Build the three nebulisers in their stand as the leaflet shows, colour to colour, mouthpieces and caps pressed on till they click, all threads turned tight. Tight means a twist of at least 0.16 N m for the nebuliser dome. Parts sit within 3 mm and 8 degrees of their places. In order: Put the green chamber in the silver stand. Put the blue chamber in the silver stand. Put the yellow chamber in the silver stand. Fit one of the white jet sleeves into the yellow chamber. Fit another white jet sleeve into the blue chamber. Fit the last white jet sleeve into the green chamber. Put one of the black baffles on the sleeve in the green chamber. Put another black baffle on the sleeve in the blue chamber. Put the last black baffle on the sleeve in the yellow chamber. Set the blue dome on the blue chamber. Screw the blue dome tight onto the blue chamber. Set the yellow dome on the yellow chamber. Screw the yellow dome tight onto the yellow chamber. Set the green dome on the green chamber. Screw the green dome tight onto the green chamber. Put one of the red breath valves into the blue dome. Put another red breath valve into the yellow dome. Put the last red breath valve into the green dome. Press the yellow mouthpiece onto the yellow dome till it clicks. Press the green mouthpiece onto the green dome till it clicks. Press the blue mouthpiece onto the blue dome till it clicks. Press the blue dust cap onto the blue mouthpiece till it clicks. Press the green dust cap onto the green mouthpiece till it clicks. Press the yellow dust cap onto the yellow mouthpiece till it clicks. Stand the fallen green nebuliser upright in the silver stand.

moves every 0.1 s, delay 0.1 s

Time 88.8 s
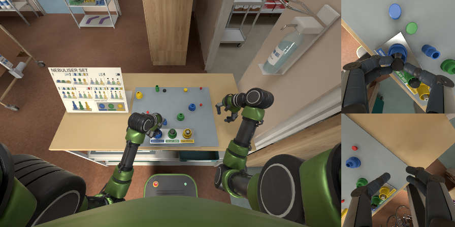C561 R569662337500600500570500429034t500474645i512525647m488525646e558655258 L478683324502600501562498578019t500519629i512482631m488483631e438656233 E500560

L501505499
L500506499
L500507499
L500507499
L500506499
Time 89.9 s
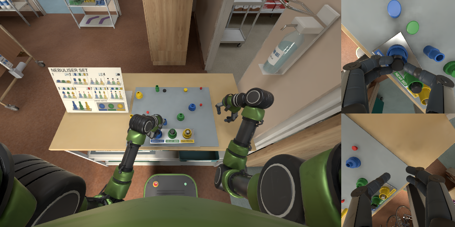C561 R569662337500600500570500429034t500474645i512525647m488525646e558655258 L478687324502600501562498578019t500519629i512482631m488483631e438656232 E500560

Lt500501500i500499500m500499500
Lt500502500i500497500m500497500
Lt500504500i500496500m500496500
Lt500504500i500496500m500496500
Lm500496500
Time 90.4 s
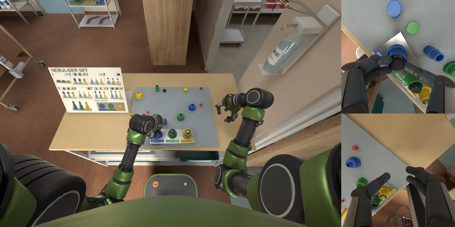C561 R569662337500600500570500429034t500474645i512525647m488525646e558655258 L478687324502600501562498578024t500521630i512480631m488480631e438656232 E500560

hold
L499497500t500503500i500497500m500496500
L500490501i500497499
L500483508t500504499i500496499m500496499
L502479523
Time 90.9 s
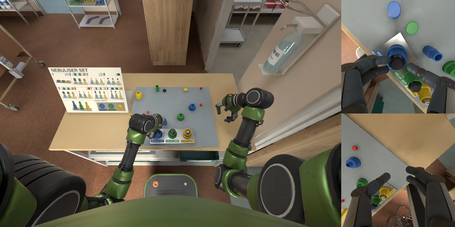C561 R569662337500600500570500429034t500474645i512525647m488525646e558655258 L478685324502600501562498578034t500526630i512475631m488475631e438656232 E500560

L503480541t500502500
L505485556500499500500
L506491565
L506497568
L506500569501499500500
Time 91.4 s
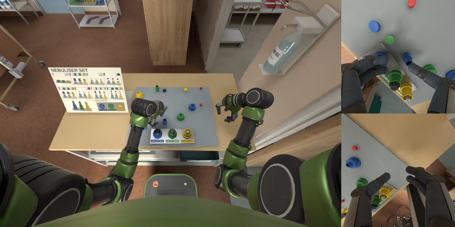C561 R569662337500600500570500429034t500474645i512525647m488525646e558655258 L480679343502600501562498579039t500528630i512473631m488473630e444656249 E500560

L505501569
L506502570501498500500
L506502570
L506502570
L506502570502499500500
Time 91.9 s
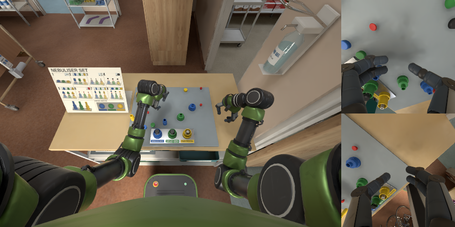C561 R569662337500600500570500429034t500474645i512525647m488525646e558655258 L482680371502600500560499580039t500529630i512473631m488473630e450651274 E500560

L506503570502499500500
L506503570
L505504567501499500500
L505505560
L504507550501498500500
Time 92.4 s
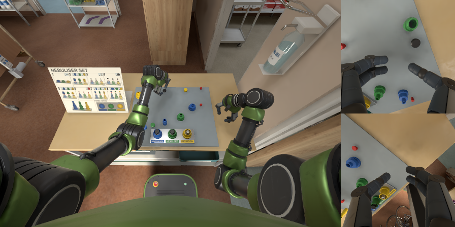C561 R569662337500600500570500429034t500474645i512525647m488525646e558655257 L485682399501600501559499580039t500529630i512473631m488473630e454638298 E500560

L503509536
L502510522502499499500
L501507511
hold
L499501500501500500500
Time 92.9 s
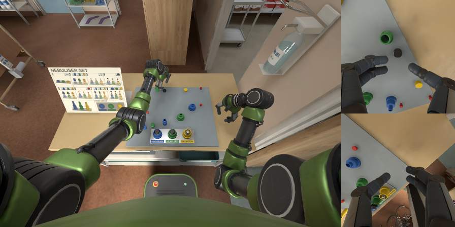C561 R569662337500600500570500429034t500474645i512525647m488525646e558655257 L486686411502600502558497581039t500529630i512473631m488473630e456626310 E500560

L499500499
hold
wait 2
L500506499
L500513499
L500522499
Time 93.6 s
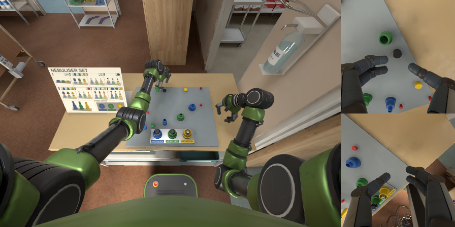C561 R569662337500600500570500429034t500474645i512525647m488525646e558655257 L486686411502600502558497581039t500529630i512473631m488473630e456626311 E500560

L500528499
L500529499
L500527498
L499521498
L499516498
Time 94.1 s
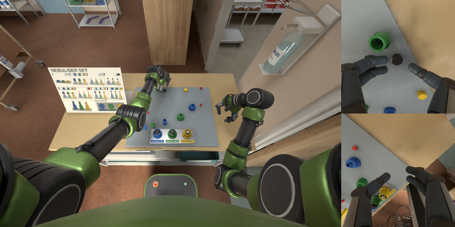C561 R569662337500600500570500429034t500474645i512525647m488525646e558655257 L486697411502600502558497581039t500529630i512473631m488473630e457624313 E500560

hold
hold
hold
hold
hold
hold
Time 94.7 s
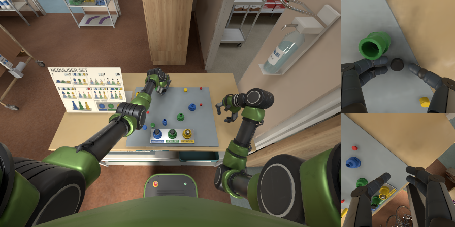C561 R569662337500600500570500429034t500474645i512525647m488525646e558655257 L486701411502600502558497581039t500529630i512473631m488473630e457622314 E500560

hold
L499499498
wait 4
L499500498
Lt500495500i500505500m500505500
hold
Lt500495500i500505500
Lt500495500i500505500m500505500
Lt500495500i500505500m500504500
Lt500495500i500505500m500504500
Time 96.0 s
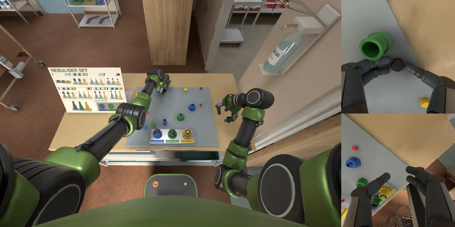C561 R569662337500600500570500429034t500474645i512525647m488525646e558655257 L486701411502600502558497581029t500524630i512478631m488478630e457623314 E500560

Lt500495500i500505500m500504500
Lt500495500i500505500m500504500
Lt500500499i500500499m500505500
Lt500498499i500501499m500501500
L499501498t500496497i500502498m500501498
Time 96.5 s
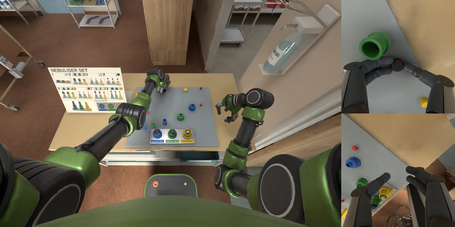C561 R569662337500600500570500429034t500474645i512525647m488525646e558655257 L486701411502600503558497581020t500520630i512483631m488482631e457623314 E500560

Lm500501499
hold
Lt500496499
Lm500502499
hold
hold
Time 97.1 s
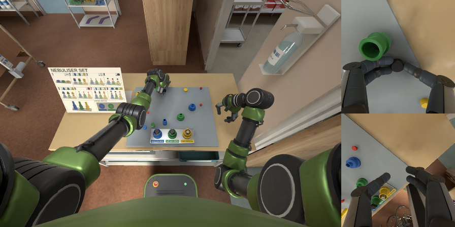C561 R569662337500600500570500429034t500474645i512525647m488525646e558655257 L486701411502600502558497581020t500519629i512483630m488482630e457622314 E500560

L500490498500501500500
L501479496500502500500
L504463490500503500500
L507452480500504500500
L513449466500505500500
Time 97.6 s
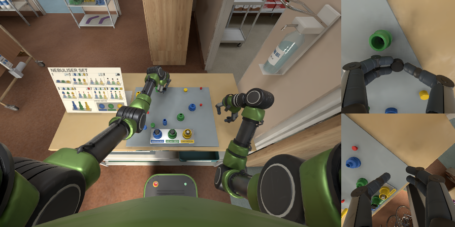C561 R569662337500600500570500429034t500474645i512525647m488525646e558655257 L486694410502600502560497580020t500519629i512483630m488481630e457625311 E500560

L517453453500506500500
L522462442499507500500
L525472436499508500500
L527480433499508500500
L528487431499508500500
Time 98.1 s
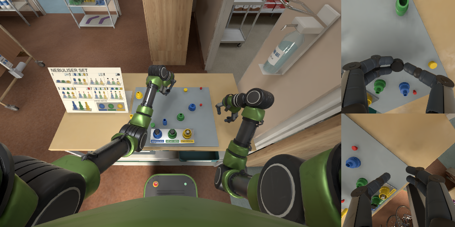C561 R569662337500600500570500429034t500474645i512525647m488525646e558655257 L494678391502600503567497574019t500519629i512482630m488481630e457638296 E500560

L528492430499509500500
L528496429499509500500
L528499429499509500500
L528500429499509500500
L528501430500509500500
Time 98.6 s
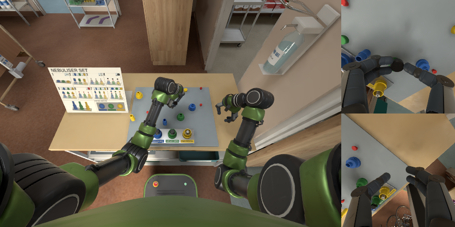C561 R569662337500600500570500429034t500474645i512525647m488525646e558655258 L506676363502600502575497566019t500519629i512482630m488481630e458648278 E500560

L528501430500508500500
L528503430499508500500
L527505431499507500500
L524509438499507500500
L521513446499507500500
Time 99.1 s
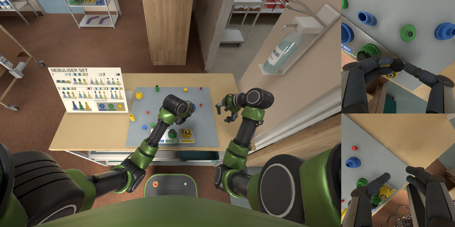C561 R569662337500600500570500429034t500474645i512525647m488525646e558655258 L517677336502600502582498557019t500519629i512482630m488481630e455654262 E500560

L515515461499506500500
L509516475500505500500
L504512487
L501507494500502499500
hold
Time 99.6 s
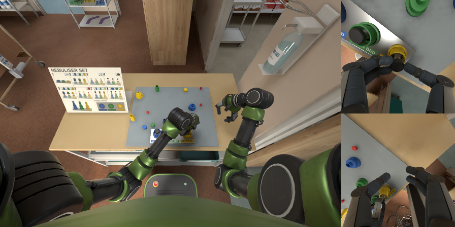C561 R569662337500600500570500429034t500474645i512525647m488525646e558655258 L522683324501600502586498551019t500519629i512482630m488481630e452656254 E500560

Lt500498499i500503499m500503498
hold
hold
hold
hold
hold
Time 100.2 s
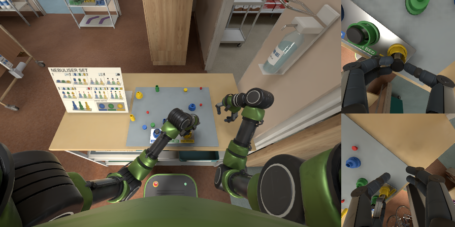C561 R569662337500600500570500429034t500474645i512525647m488525646e558655258 L523683324502600501586497551020t500519629i512483630m488482630e451656253 E500560

L499500500
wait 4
L499501500
L498503500
L498505500
L499506500
L499507499
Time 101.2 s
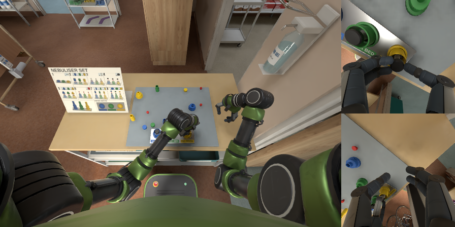C561 R569662337500600500570500429034t500474645i512525647m488525646e558655258 L522684324502600501586497551020t500519629i512483630m488482630e451656253 E500560

L499507499
L499506499
hold
hold
hold
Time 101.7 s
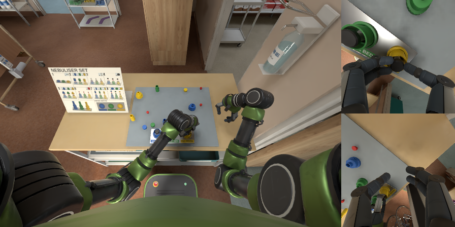C561 R569662337500600500570500429034t500474645i512525647m488525646e558655258 L522687324502600501586497551020t500519629i512483630m488482630e450656253 E500560

hold
Lt500498500i500502500m500502500
Lt500499500i500501500m500501500
Lt500501500i500499500m500499500
Lt500503500i500497500m500497500
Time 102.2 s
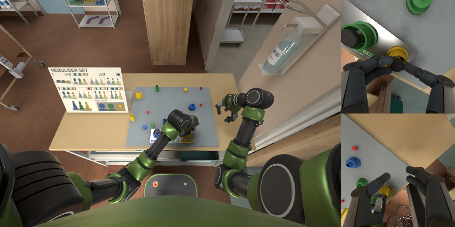C561 R569662337500600500570500429034t500474645i512525647m488525646e558655258 L522687324502600501586497551020t500519630i512483631m488482630e450656253 E500560

Lt500504500i500496500m500496500
hold
Li500497500
hold
L499497499t500503500i500496500m500497500
L498489499
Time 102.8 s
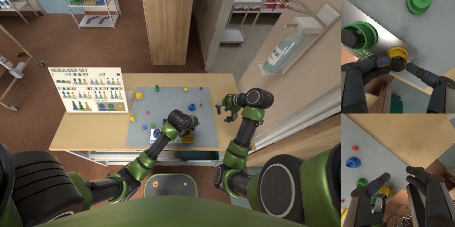C561 R569662337500600500570500429034t500474645i512525647m488525646e558655258 L522687324502600501586497551029t500524630i512478631m488478630e450656252 E500560

L492480500500499500500i500497500
L477473502500498501500
L461471504500497501500
L446474505500496500500
L437478506500496500500
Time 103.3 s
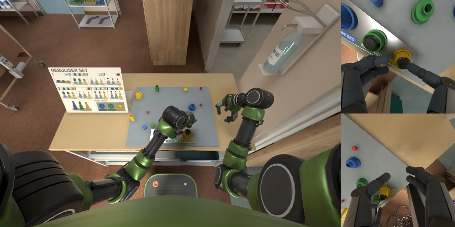C561 R569662337500600500570500429034t500474645i512525647m488525646e557655258 L515679325502600501585498553034t500526630i512475631m488475630e449656252 E500560

L432482507499495500500
L430485507499495501500
L429486508500495501500
L429487508500495501500
L429487508500494501500
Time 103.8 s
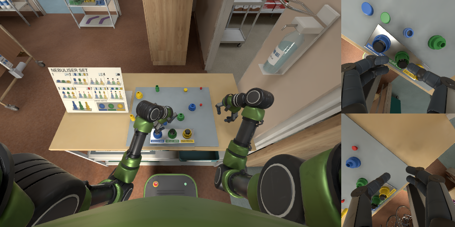C561 R569662337500600500570500429034t500474645i512525647m488525646e558655258 L488672328502600501581498558034t500526630i512475631m488475630e444657247 E500560

L429488507500494501500
L430488507500494501500
L430487508500494501500
L429487508499494501500
L429487508499494501500
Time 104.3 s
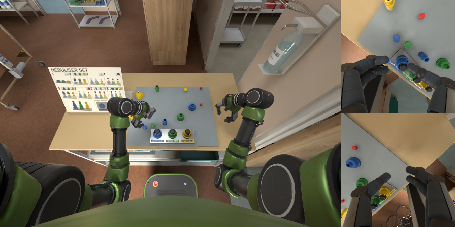C561 R569662337500600500570500429034t500474645i512525647m488525646e558655258 L460667332502600501576498565034t500526630i512475631m488475630e442657246 E500560

L429488508500495502500
L432488507500495502500
L438489506500495501500
L447492505500495501500
L459495504500496501500
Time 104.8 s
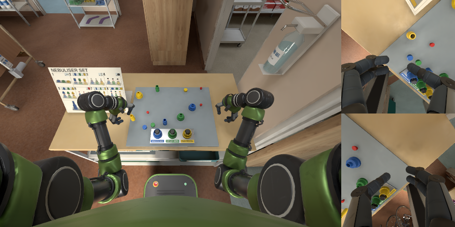C561 R569662337500600500570500429034t500474645i512525647m488525646e558655258 L433663335501600501571499570034t500526630i512475631m488475630e440656253 E500560

L472498502500497501500
L484499501
hold
hold
hold
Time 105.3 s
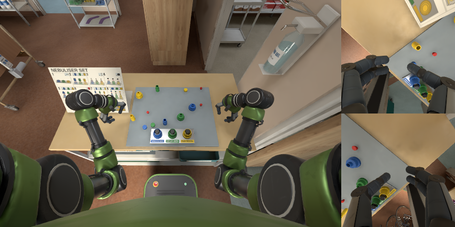C561 R569662337500600500570500429034t500474645i512525647m488525646e558655258 L424662336501600501569499572034t500526630i512475631m488475630e437655256 E500560

hold
hold
hold
L501500499
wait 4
R500497499e500497500 L500496499e500497501
R500490499e500490500 L500489499e500490501
R500480499e500481501 L500480499e500481502
R500471499e501475502 L500472499e499475503
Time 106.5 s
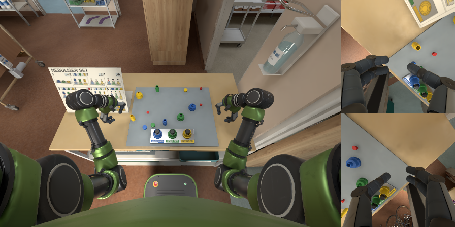C561 R569662337500600500570500429034t500474645i512525647m488525646e558655258 L424662336500600500569499572034t500526630i512475631m488475630e437655257 E500560

R500467499e501472504 L500467499e499472504
R500467499e501472503 L500467499e499471504
R500469499e501472502 L500469499e499471503
R500471499e500472501 L500471499e500472501
R500474499e499472499 L500474499e500472500
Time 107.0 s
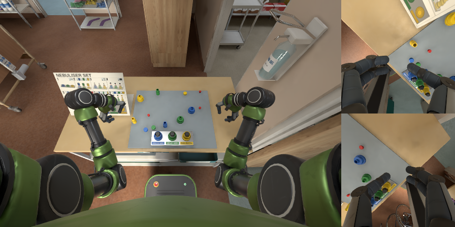C561 R569660337500600500570500429034t500474645i512525647m488525646e558655259 L424660336500600500569499572034t500526630i512475631m488475630e437655258 E500560

R500480499e498474496 L500480499e501474497
hold
hold
hold
hold
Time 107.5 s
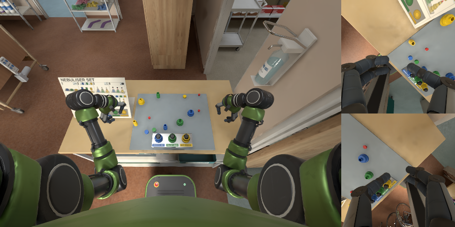C561 R569662337500600500570500429034t500474645i512525647m488525646e558655258 L424662336500600500569499572034t500526630i512475631m488475630e437656257 E500560

R494502505500496500500t500497500i500503500m500502500
R487507512500492499500t500489500i500511500m500511500
R477518522500487499500t500489500
R469529531500484499500
R463538537500482500500
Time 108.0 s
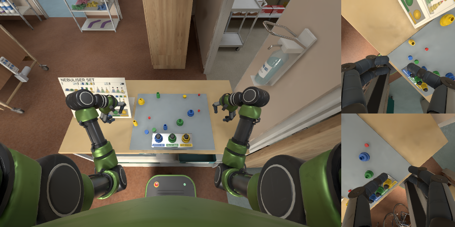C561 R566664340501600500575499434048t500467645i512532647m488532647e558655259 L424662336500600501569499572034t500526630i512475631m488475630e437655257 E500560

R460542540500481500500
R458544542500480500500
R457545543500479499500
R457546543501478499500
R458546541501478500500
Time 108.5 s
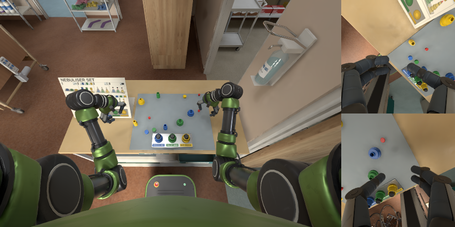C561 R550681357502600499590498456055t500463645i512535647m488536646e556653268 L424662336500600501569499572034t500526630i512475631m488475630e437656256 E500560

R462543537501480500500
R467540532501481500500
R476533523500483500500
R485525514500486500500
R492515507501490500500
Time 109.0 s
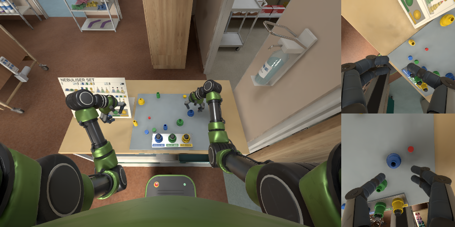C561 R536698371503600499598497482055t500463645i512535647m488536646e553648282 L424662336500600501569499572034t500526630i512475631m488475630e437655256 E500560

R497507503
hold
hold
hold
hold
